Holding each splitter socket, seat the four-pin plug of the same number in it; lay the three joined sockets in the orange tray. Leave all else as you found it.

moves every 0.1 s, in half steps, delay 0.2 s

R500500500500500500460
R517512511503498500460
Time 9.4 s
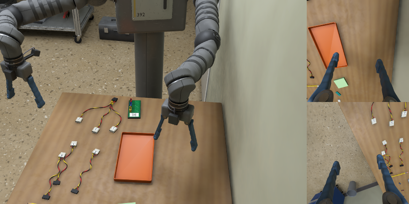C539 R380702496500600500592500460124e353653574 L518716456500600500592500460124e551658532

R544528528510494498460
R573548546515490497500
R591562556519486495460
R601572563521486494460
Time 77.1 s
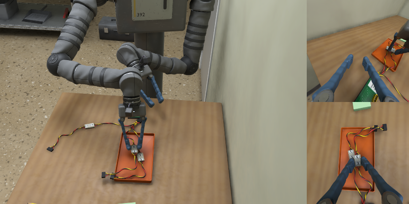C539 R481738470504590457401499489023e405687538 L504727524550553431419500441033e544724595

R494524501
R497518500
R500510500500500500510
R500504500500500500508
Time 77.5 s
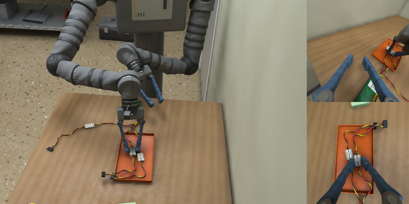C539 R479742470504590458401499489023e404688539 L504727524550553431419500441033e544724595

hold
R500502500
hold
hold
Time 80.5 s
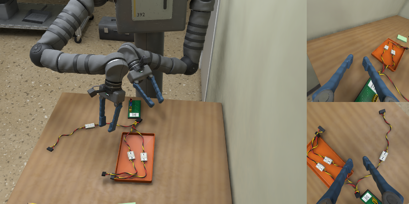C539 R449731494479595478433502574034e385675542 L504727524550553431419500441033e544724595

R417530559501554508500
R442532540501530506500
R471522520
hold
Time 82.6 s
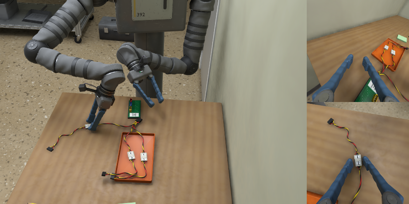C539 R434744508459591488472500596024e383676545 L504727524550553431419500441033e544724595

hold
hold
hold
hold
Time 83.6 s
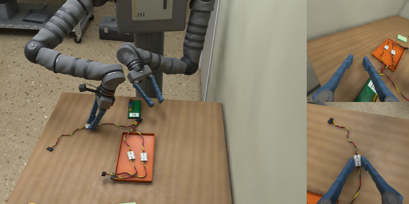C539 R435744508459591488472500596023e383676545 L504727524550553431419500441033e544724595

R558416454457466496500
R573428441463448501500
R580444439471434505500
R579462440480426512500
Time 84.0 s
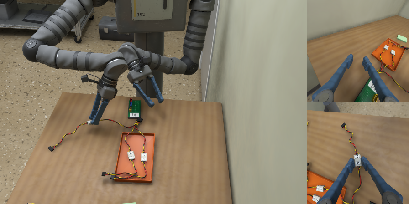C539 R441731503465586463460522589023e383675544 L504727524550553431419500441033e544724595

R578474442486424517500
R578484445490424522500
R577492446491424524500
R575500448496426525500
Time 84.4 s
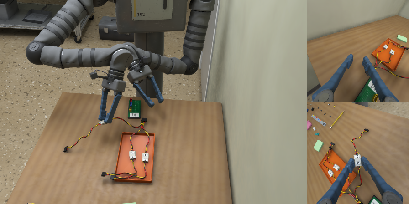C539 R453725494478579444430527566023e385677543 L504727524550553431419500441033e544724595

R577506446499426527500
R581518444506426528500
R582530443514428527500
R576546451526442521500
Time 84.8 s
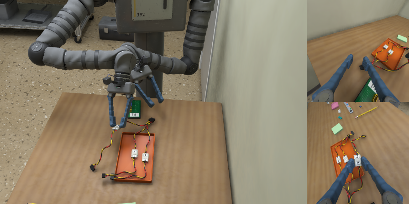C539 R468725483494575434404513523023e390674538 L504727524550553431419500441033e544724595

R564558459537460514500
R543556475538478507500
R523546488532490502500
R510528498521496499500
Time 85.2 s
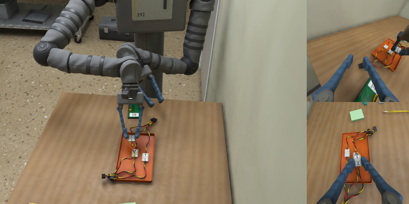C539 R480732476503583444400500494023e397672533 L504727524550553431419500441033e544724595

hold
hold
hold
hold
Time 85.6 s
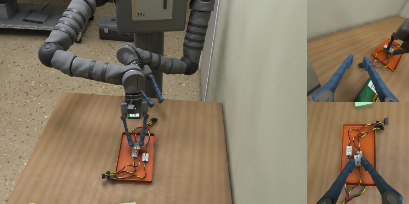C539 R483738474505591458401500489023e402671530 L504727524550553431419500441033e544724595

hold
hold
R486502502500518500500
R472504506502536501500
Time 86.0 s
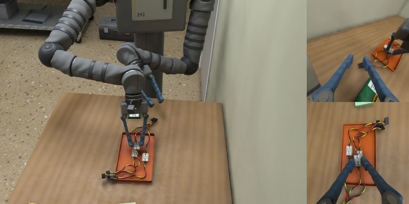C539 R483738474505591458401500489023e402671530 L504727524550553431419500441033e544724595

R462512508502546501500
R461518510500544503500
R469522506499532502500
R482522503
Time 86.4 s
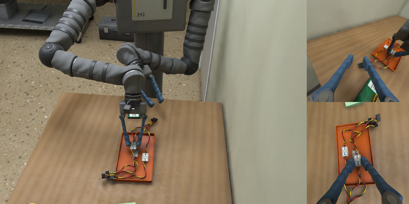C539 R479738475498591458400500505023e402671530 L504727524550553431419500441033e544724595

R492518501500506500500
R497512500
hold
hold
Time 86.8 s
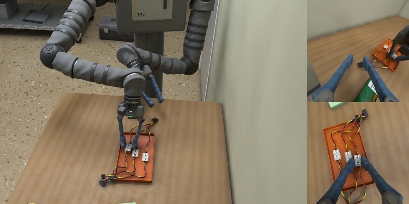C539 R475742476492591459402500519023e403673531 L504727524550553431419500441033e544724595

hold
hold
hold
hold
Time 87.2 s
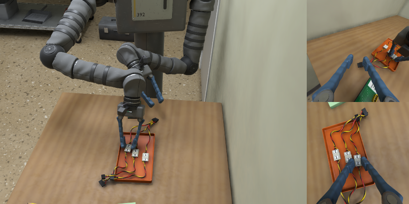C539 R475742476492591459402500519023e403673531 L504727524550553431419500441033e544724595

R500502500
hold
hold
hold
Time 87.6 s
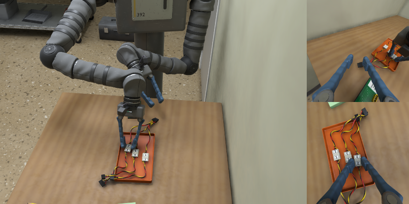C539 R475742476492591459402500519023e403673531 L504727524550553431419500441033e544724595

hold
R500502500500500500510
R500502500500500500507
hold
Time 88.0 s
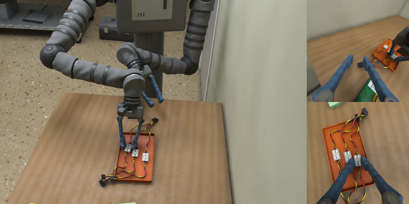C539 R475742476492591459402500519023e402673531 L504727524550553431419500441033e544724595

hold
hold
hold
R497494500
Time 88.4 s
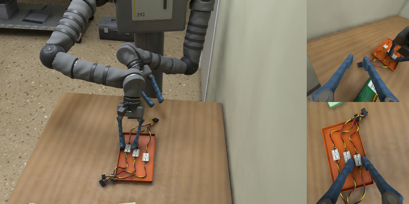C539 R475742476492591458402500519030e402673531 L504727524550553431419500441033e544724595

R490464502
R471432507
R440412514
R408414521502500501520
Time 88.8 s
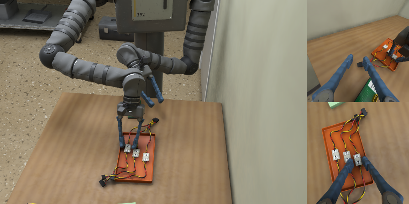C539 R474739476492591458402500519030e400671531 L504727524550553431419500441033e544724595

R383430527
R375448531
R381466530
R403480525
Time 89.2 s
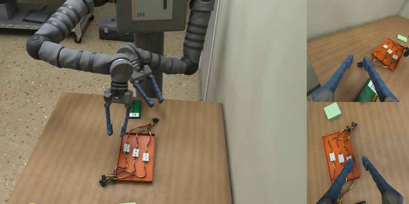C539 R458726480492591459402500519035e383662538 L504727524550553431419499441033e544724595

R439490515
hold
hold
hold
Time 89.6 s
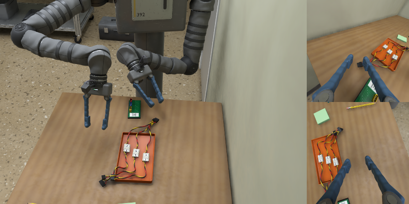C539 R443722484492591459402500519050e373658546 L504727524550553431419499441033e544724595

hold
hold
hold
hold
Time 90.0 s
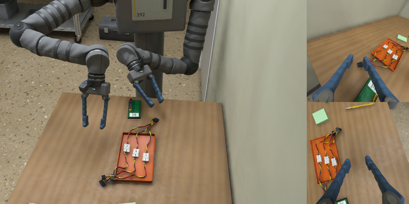C539 R443722484492591459402499519050e373658546 L504727524550553431419500441033e544724595

hold
hold
hold
hold
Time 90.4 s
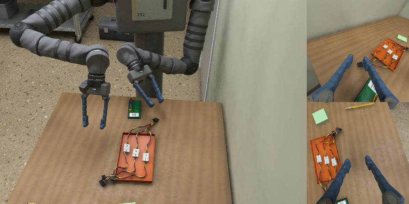C539 R443722484491591459402499519050e373658546 L504727524550553431419500441033e544724595

done
